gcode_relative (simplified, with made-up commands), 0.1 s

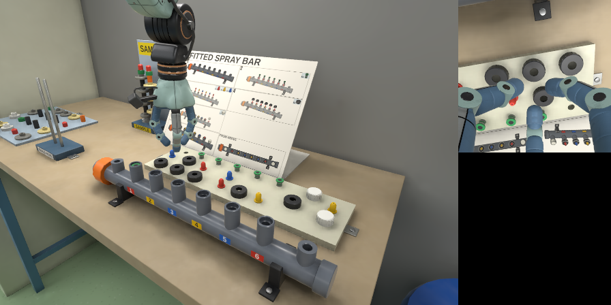R 529 158 96, 0 6 -100, 63 78 5, 27, tips 0 -22 147, 18 10 147, -18 11 147. Base. Camera 118 -289 353, 73 52 -43, 58 -81 1

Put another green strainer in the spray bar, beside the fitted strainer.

G91 G1 X21.4 Y0.3 Z-8.3 A-0.8 B0.7 C-1.8 S27.7
